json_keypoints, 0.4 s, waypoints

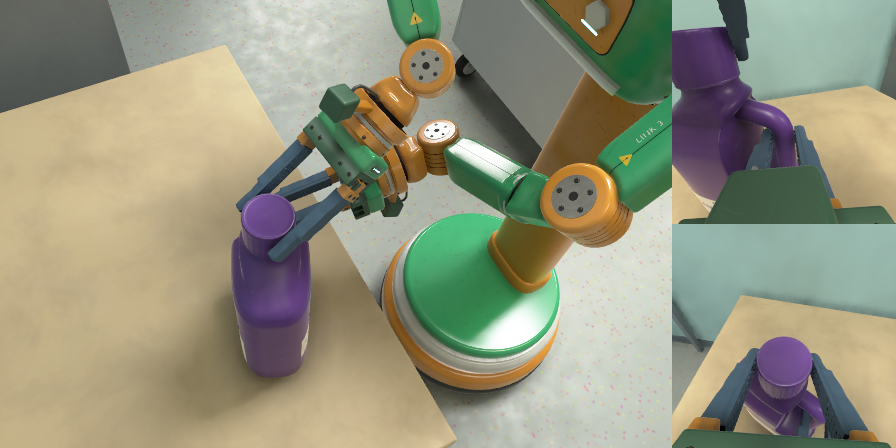R 521 46 270, 81 9 -58, 10 -99 0, 57. L 493 -16 178, 96 -14 -24, -14 -99 0, 24. Camera 639 364 834, -28 -44 -85, -89 46 6
{"right": {"points": [423.8, 36.2, 339.3, 517.5, 84.6, 270.4, 525.3, 8.2, 270.1]}, "left": {"points": [377.7, 0.1, 207.0, 489.8, -37.9, 177.8, 496.0, 5.5, 177.7]}}

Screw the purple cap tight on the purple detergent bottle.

{"right": {"points": [421.4, 52.1, 340.0, 520.8, 79.4, 270.0, 516.4, 12.3, 270.0]}, "left": {"points": [378.7, 1.0, 207.1, 492.4, -25.2, 177.5, 495.2, -5.4, 177.4]}}
